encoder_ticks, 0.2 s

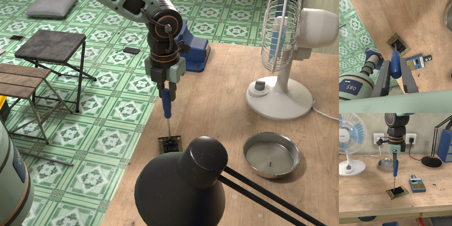R joints 26 36 10 98 -8 47 134, 567 -180 181, 0 0 -100, 56 -83 0, 19. Torso joints 248. Camera 269 -782 775, 32 65 -69, 87 -49 -5
2340,2457,2159,3163,1956,2582,3574,19,248

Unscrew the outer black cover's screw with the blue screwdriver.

2343,2457,2160,3162,1957,2583,3570,0,248
